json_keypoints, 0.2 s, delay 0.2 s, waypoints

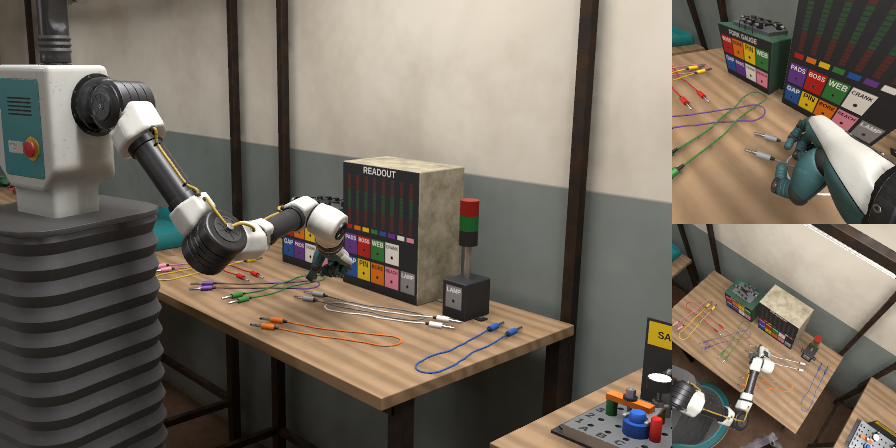R 440 -333 920, -2 45 -89, 100 5 0, 12, tips 17 28 107, 18 66 107, 6 44 74, -10 40 66, -22 39 59. Base. Camera -968 -1415 1435, 79 58 -21, 59 -81 0
{"arm": {"points": [442.6, -387.5, 1026.5, 423.9, -334.0, 919.5, 455.9, -332.2, 919.6], "thumb": [17.1, 28.1, 106.5], "index": [17.6, 66.4, 107.4], "middle": [6.1, 43.8, 74.1], "ring": [-10.1, 39.9, 65.6], "little": [-21.7, 39.1, 59.5]}, "base": [0.0, 0.0, 0.000]}

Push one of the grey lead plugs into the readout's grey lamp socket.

{"arm": {"points": [445.2, -385.2, 1022.7, 425.8, -332.1, 915.6, 457.6, -330.2, 915.5], "thumb": [17.1, 27.0, 107.2], "index": [17.3, 65.7, 107.8], "middle": [5.8, 43.3, 75.1], "ring": [-9.8, 40.3, 66.5], "little": [-21.4, 39.2, 59.5]}, "base": [-0.2, -0.2, 0.000]}
